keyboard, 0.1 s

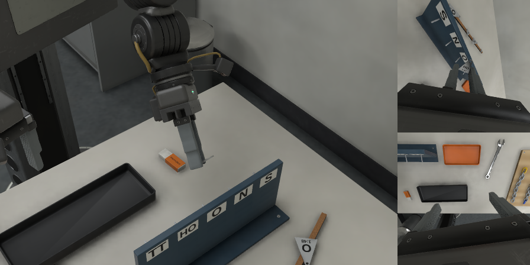R -253 487 399, 0 100 0, -62 0 -79, 110. L 1 585 539, 28 73 -62, -14 -61 -78, 23. Base. Camera 750, 1 70 72, 100 -1 0

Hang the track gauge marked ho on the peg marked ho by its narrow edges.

L> a16 f16 s1 e3 l6 x4
